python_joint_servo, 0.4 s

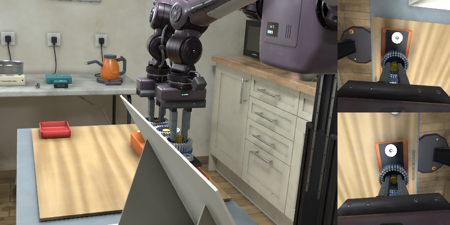R joints 107 19 -122 100 -62 11 80, 461 -69 110, 1 0 -100, -100 1 -1, 17. L joints 107 27 -120 103 -66 10 74, 461 109 123, 0 0 -100, 100 -1 0, 17. Torso joints 788. Base. Camera 828 1040 435, -33 -91 -25, -94 33 5
right.servo_j([1.862, 0.325, -2.125, 1.737, -1.074, 0.192, 1.398])
right.gripper.move(0.017)
left.servo_j([1.864, 0.467, -2.087, 1.797, -1.144, 0.166, 1.286])
left.gripper.move(0.017)
torso.move(0.788)
base.move(0.000, 0.000, 0.000)

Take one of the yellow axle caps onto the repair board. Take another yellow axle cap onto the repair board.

right.servo_j([1.850, 0.322, -2.133, 1.730, -1.064, 0.185, 1.393])
right.gripper.move(0.000)
left.servo_j([1.905, 0.418, -2.089, 1.693, -1.160, 0.253, 1.236])
left.gripper.move(0.000)
torso.move(0.787)
